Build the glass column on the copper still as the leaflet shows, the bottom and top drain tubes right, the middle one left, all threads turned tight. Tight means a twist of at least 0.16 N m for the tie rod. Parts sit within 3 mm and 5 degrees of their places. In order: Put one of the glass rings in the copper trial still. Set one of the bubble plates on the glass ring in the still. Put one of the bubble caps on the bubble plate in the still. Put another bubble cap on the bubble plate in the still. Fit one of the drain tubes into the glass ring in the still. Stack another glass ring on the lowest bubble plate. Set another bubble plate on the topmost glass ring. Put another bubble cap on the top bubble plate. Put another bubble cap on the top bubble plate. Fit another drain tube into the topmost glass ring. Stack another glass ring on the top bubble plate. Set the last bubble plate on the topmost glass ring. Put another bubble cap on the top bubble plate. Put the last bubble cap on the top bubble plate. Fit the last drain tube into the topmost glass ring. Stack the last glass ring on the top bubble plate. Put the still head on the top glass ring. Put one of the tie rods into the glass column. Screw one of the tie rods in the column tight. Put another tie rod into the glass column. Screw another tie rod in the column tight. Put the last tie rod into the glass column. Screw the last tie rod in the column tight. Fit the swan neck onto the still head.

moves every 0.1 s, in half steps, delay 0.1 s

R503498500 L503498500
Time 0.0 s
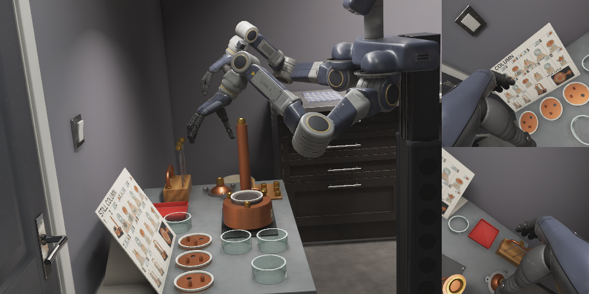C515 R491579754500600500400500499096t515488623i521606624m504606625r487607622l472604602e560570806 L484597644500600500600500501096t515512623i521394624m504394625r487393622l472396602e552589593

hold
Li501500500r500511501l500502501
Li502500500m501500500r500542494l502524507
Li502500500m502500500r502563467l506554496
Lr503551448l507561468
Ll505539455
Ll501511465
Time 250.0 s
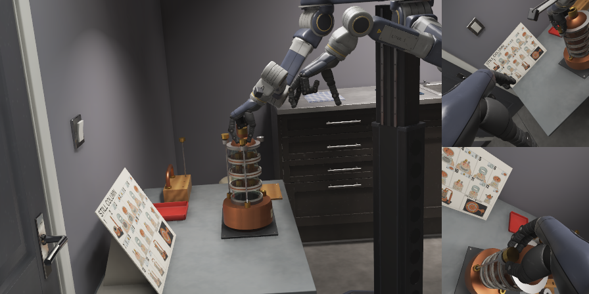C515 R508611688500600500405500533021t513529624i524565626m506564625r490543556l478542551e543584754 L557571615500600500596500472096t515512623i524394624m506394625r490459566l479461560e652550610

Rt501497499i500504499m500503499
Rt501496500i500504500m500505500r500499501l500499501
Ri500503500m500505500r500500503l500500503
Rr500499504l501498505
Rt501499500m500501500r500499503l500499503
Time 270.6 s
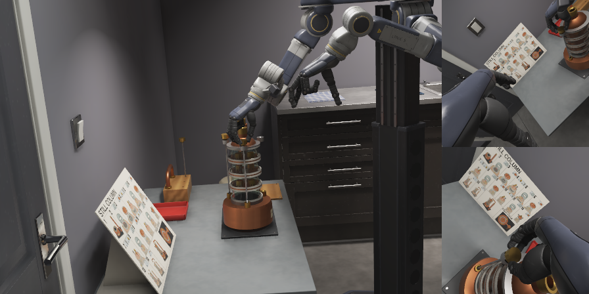C515 R508612688500600500403500474018t509531623i525562624m505566625r490543556l478542551e542586770 L557571616500600500596500472096t515512623i524394624m506394625r490459566l479461560e652550610

R500502503500534500500t515532486e490492468
R499502502500534500500
R499502502500534500500t517532486m500482492
R500500503500534500500
R500500503500534500500
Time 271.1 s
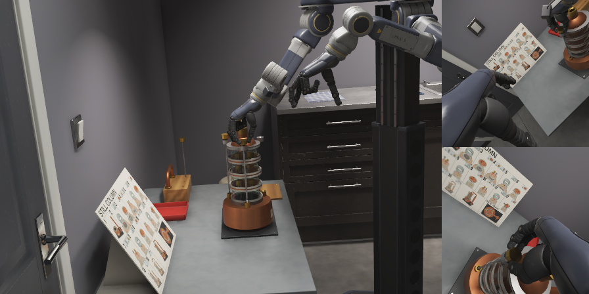C515 R508612687499600500400499507018t508531623i525561624m505566625r490543556l478542551e541584762 L557571616500600500596500472096t515512623i524394624m506394625r490459566l479461560e652550610

R499500502500534500500
R499500502498534499500t518532486i496486495m500481492
R500500503498526499500
R502500507501514498500t508530486i497489495m500480491
R508500506t495501500i499497499m500492497
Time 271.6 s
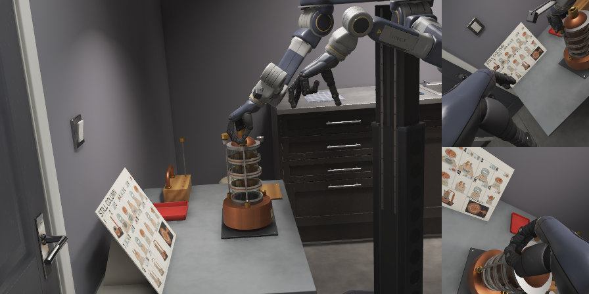C515 R506612687499600500406499533000t528551616i523557623m506563624r490543556l478542551e540583754 L557572615500600500596500472096t515512623i524394624m506394625r490459566l479461560e652550610

Rt492482507i501502500m499505501
Rt491480508i501503501m499507502
R513500503t491479506i502504500m499507501
Rt492481505i501505500m500506500
Rt492487502i501506501m500505500r500499502l500499501
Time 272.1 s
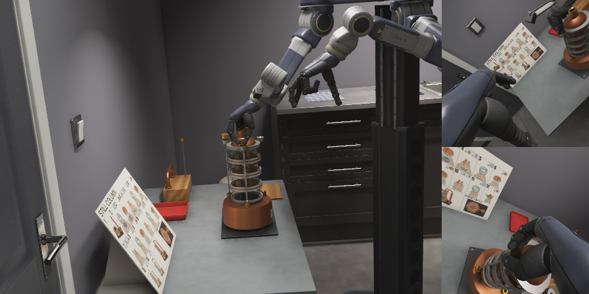C515 R508612687500600500406500534018t523533623i524563624m505569625r490543556l478542551e540583753 L557571615500600500596500472096t515512623i524394624m506394625r490459566l479461560e653550610

Rt495492501i499506501m501504500r500497503l501498505
Rt496495501i499506501m501501500r500498506l500499504
R499498504i499503501m501498500r500499504l501498504
R499496507t498500500m500497500r500500503l500499504
R501496508t499500500r500500502l501499504
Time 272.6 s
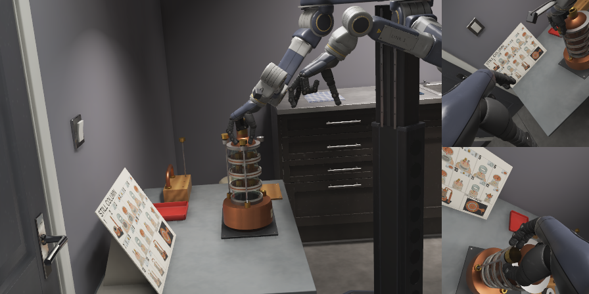C515 R508612688500600500406500534033t516523624i524571625m506572625r490540562l478539556e541583753 L557571616500600500596500472096t515512623i524394624m506394625r490459566l479461560e652550610

Rr500500502
Rr500500502
R500498503r500500502
Rr500500502
R500492503
R502480501
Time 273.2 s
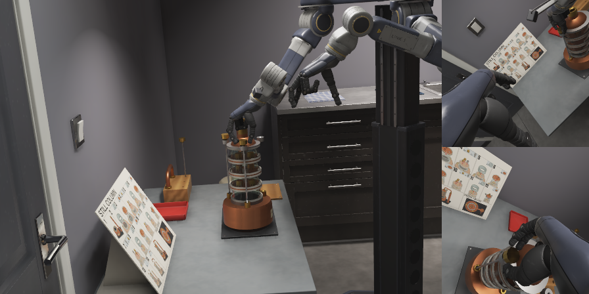C515 R507611688500600500406500534032t515523624i524570626m506570625r490540565l479539559e541583754 L557571616500600500596500472096t515512623i524394624m506394625r490459566l479461560e652550610

R496468507e484486500
R487460518500498500500e479484506
R468462535500496500500t500495500i500505500m500505500
R447472554500494500500
R431484567499492502500
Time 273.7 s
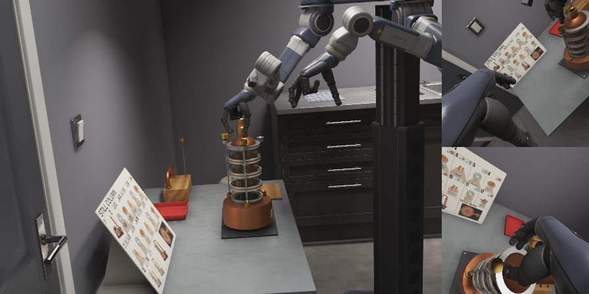C515 R502602693500600500405500532037t515521624i524573626m506573625r490540566l479539559e537580756 L557572615500600500596500472096t515512623i524394624m506394625r490459566l479461560e652550610

R425496573499490502500e496502564
R427504574500490500500e500500562
R425508573502492501500e505500556
R427510572500492503500e506500552
R428510573499490502500
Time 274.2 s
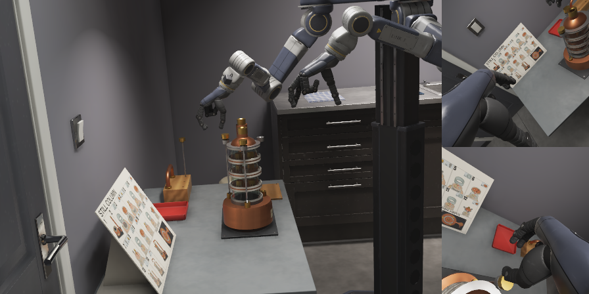C515 R481603713500600500403500524042t515518624i524575626m506575625r490540566l479539559e537581772 L557571616500600500596500472096t515512623i524394624m506394625r490459566l479461560e652550610

R430510577499490502500
R433510580500492503500
R438512583500492503500e508494543
R444512586499490502500
R450512591499490502500
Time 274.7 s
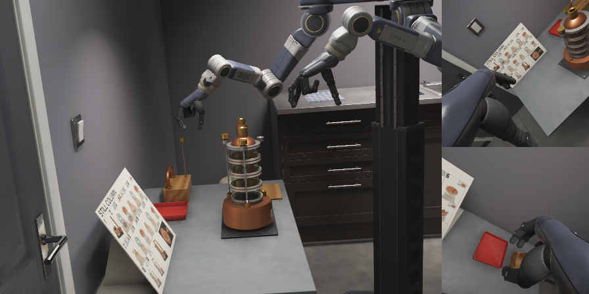C515 R462606735499600500401499514042t515518624i524575626m506575625r490540566l479539559e539580785 L557571616500600500596500472096t515512623i524394624m506394625r490459566l479461560e652550610

R456510593499492502500
R461510596502492501500e512492539
R467512598502490501500e513492540
R473512600499490502500e517494535
R480512601499490502500e519494534
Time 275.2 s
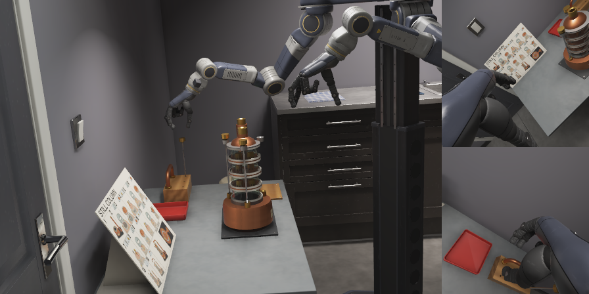C515 R450610761499600500400499505042t515518624i524575626m506575625r490540566l479539559e543579796 L557571616500600500596500472096t515512623i524394624m506394625r490459566l479461560e652550610

R488510602500492503500e519494534
R492510603502492501500
R496510604502490501500
R499510604499490502500
R499514604499492502500
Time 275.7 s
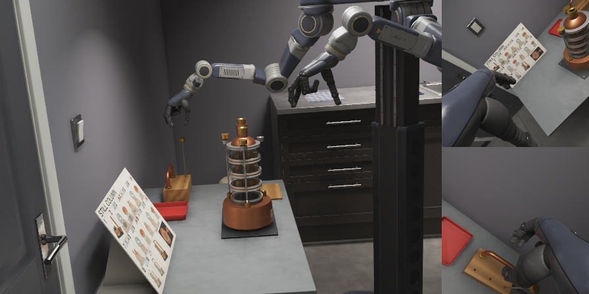C515 R446613790497600500400497496042t515518624i524575626m506575625r490540566l479539559e549577806 L557571616500600500596500472096t515512623i524394624m506394625r490459566l479461560e652550610

R499516604502492501500
R499522601502492501500
R499530598502492501500e492476519
R502542585500492500500e487478512
R501552564500494500500e484484500
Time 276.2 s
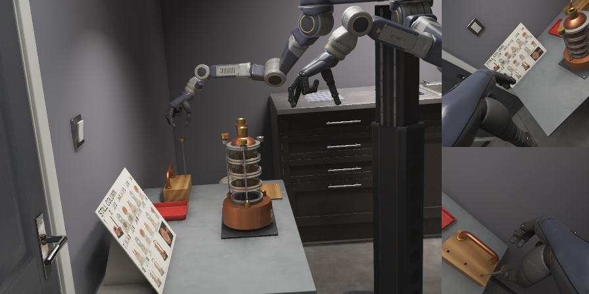C515 R445620818497600499401497488042t515518624i524575626m506575625r490540566l479539559e549573812 L557571616500600500596500472096t515512623i524394624m506394625r490459566l479461560e652550610

R500550537502496501500
R501538514
R504522501
R506508500
hold
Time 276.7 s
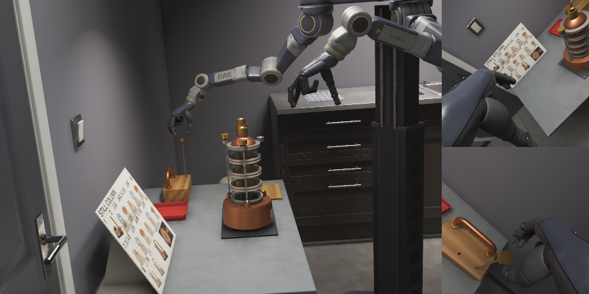C515 R445631825497600499401497485042t515518624i524575626m506575625r490540566l479539559e546571811 L557571616500600500596500472096t515512623i524394624m506394625r490459566l479461560e652550610

R503498500
hold
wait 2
R503496497
hold
hold
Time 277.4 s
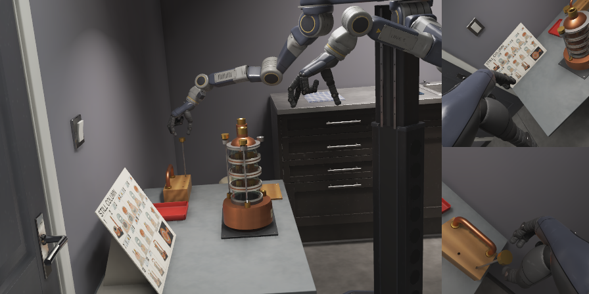C515 R445631825497600500401497485042t515518624i524575626m506575625r490540566l479539559e546571811 L557571616500600500596500472096t515512623i524394624m506394625r490459566l479461560e652550610

hold
R504504501
R504512501
R503522500
R503526500499500502500
R503522500
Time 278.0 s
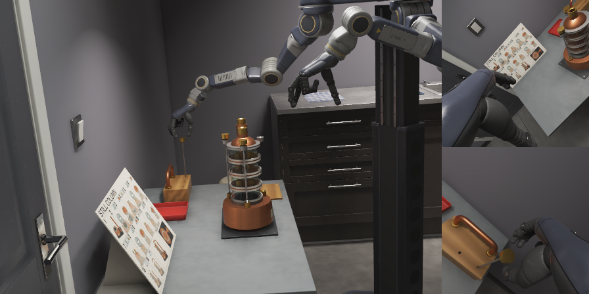C515 R445634825497600500401497485042t515518624i524575626m506575625r490540566l479539559e545571810 L557571616500600500596500472096t515512623i524394624m506394625r490459566l479461560e652550610

R503516500
hold
hold
Rt500505500i500495500m500496500
Rt500513500i500487500m500488500
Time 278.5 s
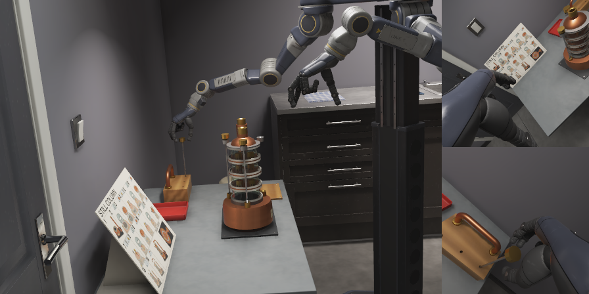C515 R445638825496600499401496485042t515518624i524575626m506575625r490540566l479539559e545572808 L557571616500600500596500472096t515512623i524394624m506394625r490459566l479461560e652550610

Ri500487500m500488500
Rt500510500i500493500m500493500
Rt500499500i500497499m500499500
Rt501513496i499492497m500494497r500500499l500501499
Rt503525491i498485495m499488495r500500497l500500498
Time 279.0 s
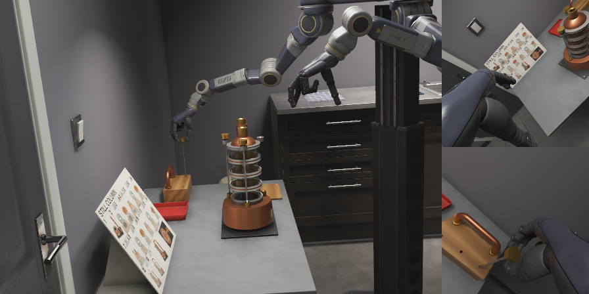C515 R445638825496600499401496485023t515527625i524565626m506565626r490540566l479539559e545572808 L557571616500600500596500472096t515512623i524394624m506394625r490459566l479461560e652550610

Rt504535485i497482494m499484493l501500497
R503496500i497482493r500500497l501500497
R503484500t504534485i497481493m500484493r500500497
R503468500t504533486r500500497l500500498
R503442500t504532486i496481493r500500497l500500498
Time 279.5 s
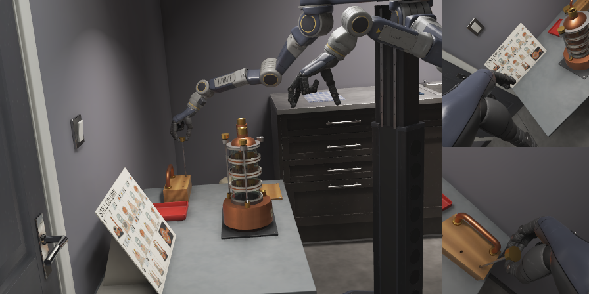C515 R445638825497600499401496485019t515530624i524564626m505564625r490540562l479539556e545572809 L557571616500600500596500472096t515512623i524394624m506394625r490459566l479461560e652550610

R503420500t504530488i496482494m500485494l500501498
R504414498t503528489i496484494m499486494r500501497l500501498e511484525
R509418489500496500500t503526490i497484495m499487495l500501498e509484523
R518422466500490500500t503525491i497485495m499488495e513496516
R525424442500482500500t503523491i497486495m500489495r500501499l500501499e517502511
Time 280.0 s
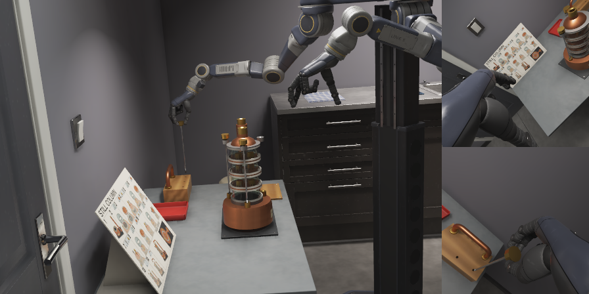C515 R446620824496600499401496485019t515530624i525563626m506564625r490540558l479540553e549570814 L557571616500600500596500472096t515512623i524394624m506394625r490459566l479461560e652550610

R533434426500476500500t503522492e515504507
R538440417500474500500t503521493m500490496r499501499l500501499e513506503
R539448413498472499500t503525491i497486495m500489495r499501499e507506501
R539452410498472499500t503528490i497484495m500488495e501504498
R539454410500472500500r500502499e500502497
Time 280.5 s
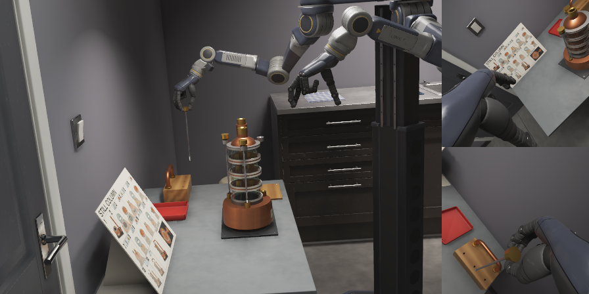C515 R454600804496600499407496463020t515529624i524563626m505563625r490542556l478542551e554572816 L557571616500600500596500472096t515512623i524394624m506394625r490459566l479461560e652550610

R542456410500470500500t504529489i497483494m500487495e495500496
R545456410498470499500t503528489e491498498
R546454411498470499500t503527490i497484494m500488495e487494497
R549454413500470500500e485492496
R552454416500470500500t503525491i497485495m500489495e483492496
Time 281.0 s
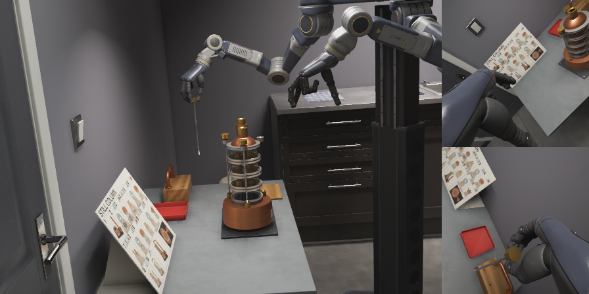C515 R466588779496600499421496439019t515529624i524563626m505563625r490543555l478542551e553572816 L557571616500600500596500472096t515512623i524394624m506394625r490459566l479461560e652550610

R555456419498470499500e480490496
R557454420498470499500
R560454422500472500500
R563456425500472500500
R566456428500470500500e470480493
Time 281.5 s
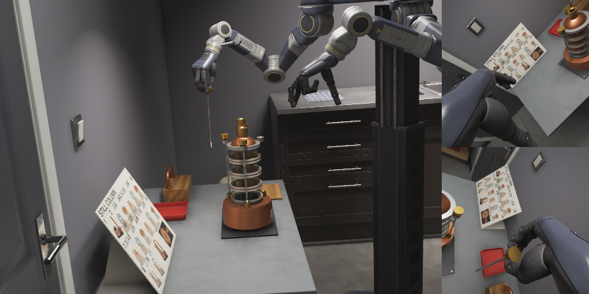C515 R481575756496600498441496420020t515529624i523563626m505563625r490543555l478542551e548569814 L557571616500600500596500472096t515512623i524394624m506394625r490459566l479461560e652550610

R568454429498470499500e465476492
R571454431498472499500e462478486
R571456434500472500500e460476482
R572456435500472500500e457472480
R575458435500472500500e454470471
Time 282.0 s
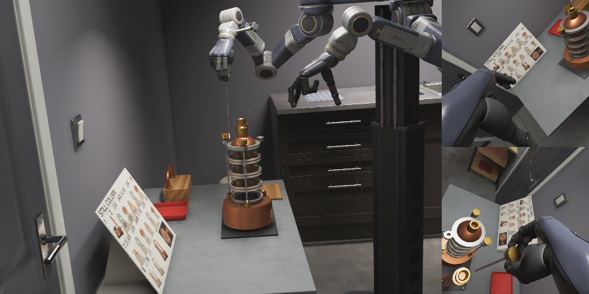C515 R499563736497600498465497406020t515529624i523563626m505563625r490543555l478542551e539564811 L557571616500600500596500472096t515512623i524394624m506394625r490459566l479461560e652550610

R575460435500472500500e452470467
R572464435498472499500e453468463
R563476443498474499500
R552488457500480500500
R533502476500488500500
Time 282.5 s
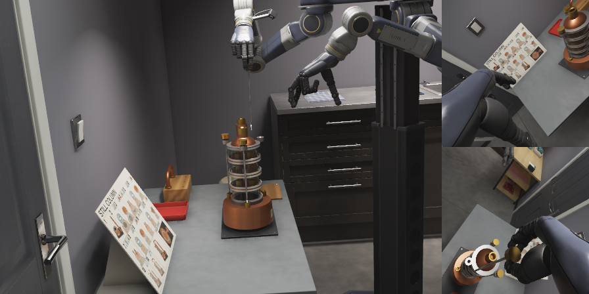C515 R518554720497600497489497401020t515529624i523563626m505563625r490543555l478542551e527555802 L557571616500600500596500472096t515512623i524394624m506394625r490459566l479461560e652550610

R515512492
R506508500t502524492
hold
hold
hold
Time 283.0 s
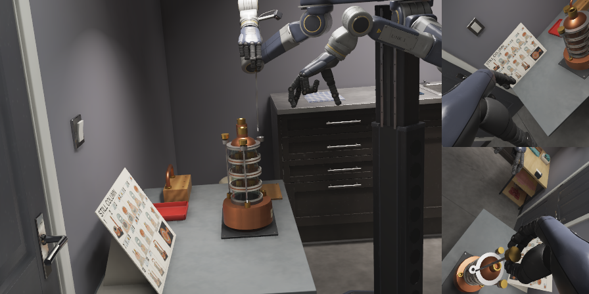C515 R523555715498600497497497400020t515529624i523563626m505563625r490543555l478542551e525556799 L557571616500600500596500472096t515512623i524394624m506394625r490459566l479461560e652550610

hold
hold
R500500503
R502500504
hold
hold
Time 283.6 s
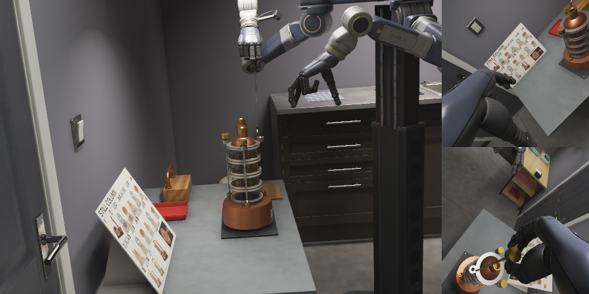C515 R523555715498600497497497400020t515529624i523563626m505563625r490543555l478542551e526556799 L557571616500600500596500472096t515512623i524394624m506394625r490459566l479461560e652550610

hold
R506506500
R513514497
R513516497
R508516499t502525491m501490496
R504514501
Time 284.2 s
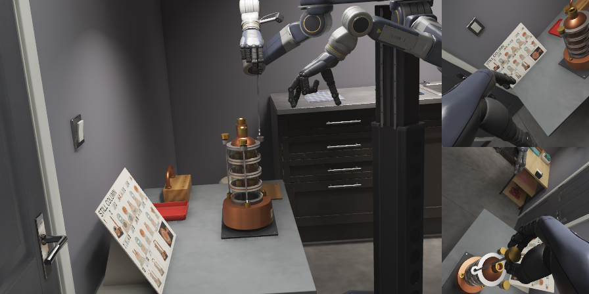C515 R525558714498600497497497400020t515529624i523563626m505563625r490543555l478542551e527558799 L557571616500600500596500472096t515512623i524394624m506394625r490459566l479461560e652550610

R502510501
R502506501
hold
hold
hold
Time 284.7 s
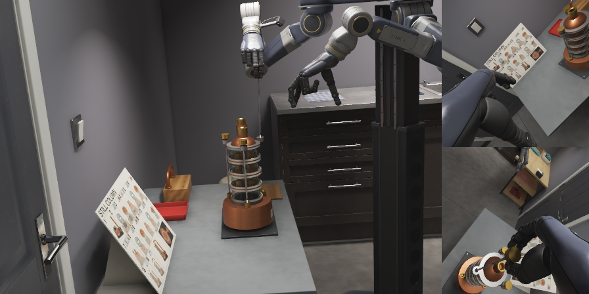C515 R525561714498600497497497400020t514529624i523563626m506564625r490543555l478542551e528561800 L557571616500600500596500472096t515512623i524394624m506394625r490459566l479461560e652550610

R500510503
R500526503498498499500
R497548503
R495568503498500499500e545548512
R497582503e556552511
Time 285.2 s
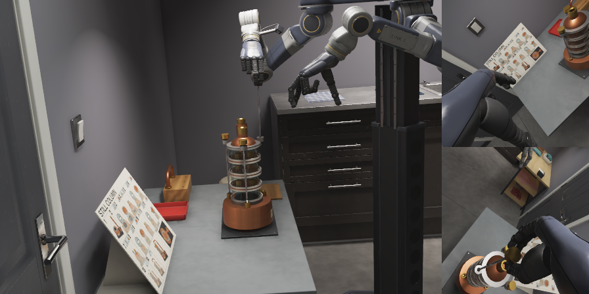C515 R524569714499600496498496400020t514529624i523563626m506564625r490543555l478542551e533566800 L557571616500600500596500472096t515512623i524394624m506394625r490459566l479461560e652550610

R500588503498500499500e563554506
R500590503
R502590501
R502586501
R503578503
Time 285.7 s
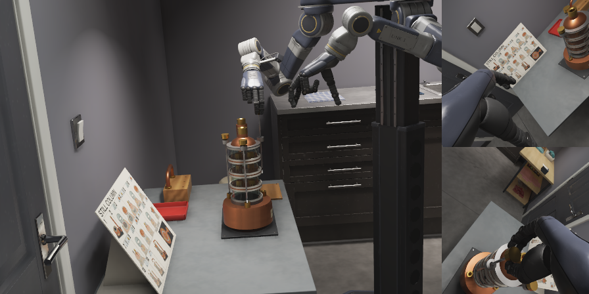C515 R524595714500600496497496400020t514529624i523563626m506564625r490543555l478542551e551581802 L557571616500600500596500472096t515512623i524394624m506394625r490459566l479461560e652550610

R503560503t504525491e538518498
R502542501e523508501
R500532503
R500526503
R500518503
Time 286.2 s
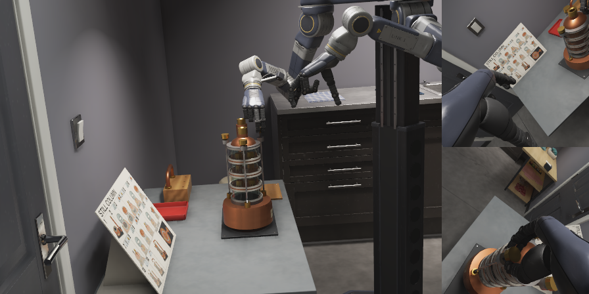C515 R524609714500600496497496400020t515529624i523563626m506563625r490543555l478542551e562587801 L557571616500600500596500472096t515512623i524394624m506394625r490459566l479461560e652550610

R500512503
hold
R503500503
hold
hold
Re485490511
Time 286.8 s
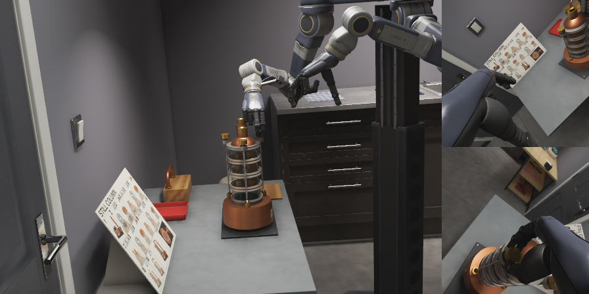C515 R523612714499600496497496400020t515529624i523563626m506564625r490543555l478542551e564588801 L557571616500600500596500472096t515512623i524394624m506394625r490459566l479461560e652550610

Re467468533
Re454452545
Re450444544
Re451440540
Re450436534
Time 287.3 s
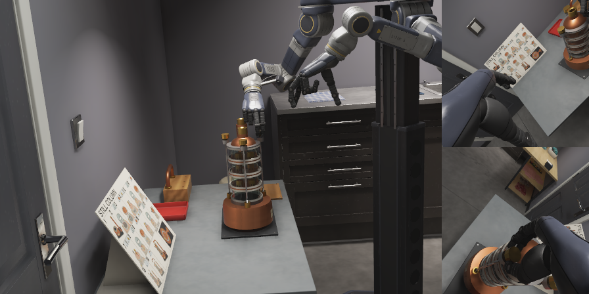C515 R523612714499600496497496400020t515529624i523563626m506564625r490543555l478542551e555578810 L557571616500600500596500472096t515512623i524394624m506394625r490459566l479461560e652550610

Re450434528
Re451432521
Re452428514
Re453426510
Re453424503
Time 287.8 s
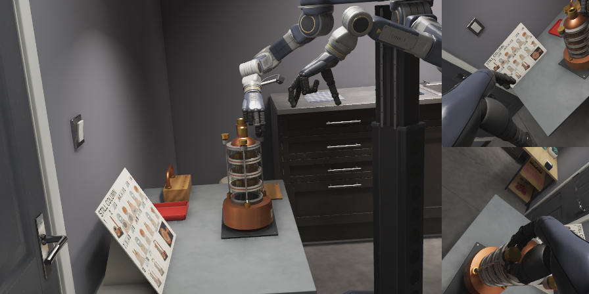C515 R523612714499600496497496400020t515529624i523563626m506564625r490543555l478542551e542559818 L557571616500600500596500472096t515512623i524394624m506394625r490459566l479461560e652550610

Re456424497
Re458424491
Re463432485
hold
hold
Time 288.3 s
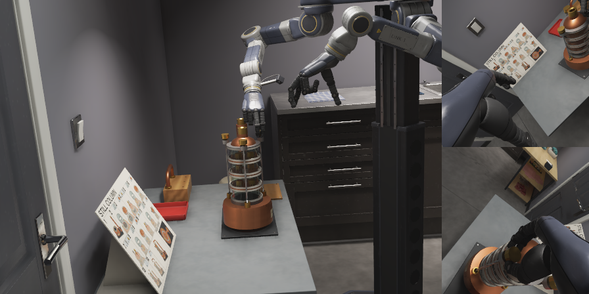C515 R523612714499600496497496400020t515529624i523563626m506564625r490543555l478542551e531539817 L557571616500600500596500472096t515512623i524394624m506394625r490459566l479461560e652550610

hold
R504500501501524498500e519540508
R504500501501550498500e542580515
R504500501501558498500
R504500501503568500500
